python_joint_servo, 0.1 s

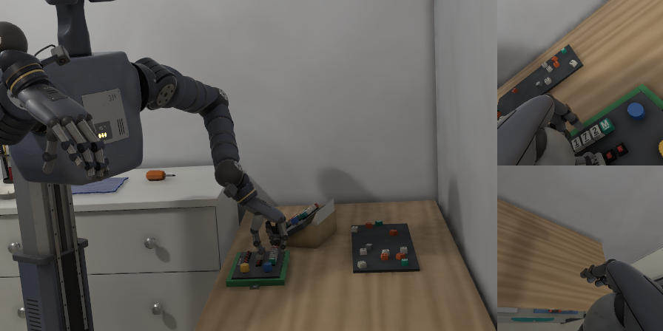R joints 36 100 -14 117 -88 72 -155, 434 -429 442, 0 0 -100, 100 0 0, 96, tips 15 -12 123, 21 106 124, 4 106 125, -13 107 122, -28 104 102. L joints -31 73 -22 131 -1 -58 97, 308 346 50, -1 -7 -100, -91 -41 4, 20, tips 14 -22 124, 15 -72 125, 6 -44 74, -10 -40 66, -21 -39 59. Torso joints 793. Base. Camera 1296 -1282 675, -53 83 -21, 85 52 -7
right.servo_j([0.631, 1.746, -0.249, 2.040, -1.529, 1.257, -2.699])
right.gripper.move(0.096)
right.move_thumb(0.015, -0.012, 0.123)
right.move_index(0.021, 0.106, 0.124)
right.move_middle(0.004, 0.106, 0.125)
right.move_ring(-0.013, 0.107, 0.122)
right.move_little(-0.028, 0.104, 0.102)
left.servo_j([-0.547, 1.279, -0.389, 2.284, -0.018, -1.019, 1.696])
left.gripper.move(0.020)
left.move_thumb(0.014, -0.022, 0.124)
left.move_index(0.015, -0.072, 0.125)
left.move_middle(0.006, -0.044, 0.074)
left.move_ring(-0.010, -0.040, 0.066)
left.move_little(-0.021, -0.039, 0.059)
torso.move(0.793)
base.move(0.000, 0.000, 0.000)

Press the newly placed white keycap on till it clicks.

right.servo_j([0.591, 1.705, -0.181, 2.037, -1.556, 1.304, -2.687])
left.servo_j([-0.544, 1.236, -0.410, 2.235, -0.052, -0.994, 1.683])
left.gripper.move(0.021)
left.move_thumb(0.015, -0.022, 0.124)
left.move_index(0.015, -0.071, 0.125)
left.move_ring(-0.010, -0.040, 0.065)
torso.move(0.791)
